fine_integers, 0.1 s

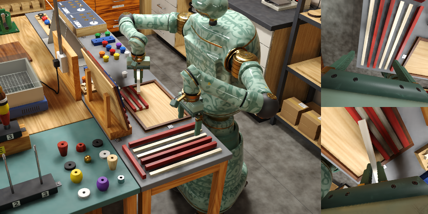R 408 -151 58, -1 0 -100, 91 -42 0, 15. L 439 371 157, -2 -1 -100, 1 -100 1, 110. Base. Camera 1143 1408 1101, -40 -72 -57, -88 47 3
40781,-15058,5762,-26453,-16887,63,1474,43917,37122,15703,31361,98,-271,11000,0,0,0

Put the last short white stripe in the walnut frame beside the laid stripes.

41170,-12340,5822,-25045,-18893,71,0,43925,37158,15682,31348,98,-272,11000,-13,-19,-3
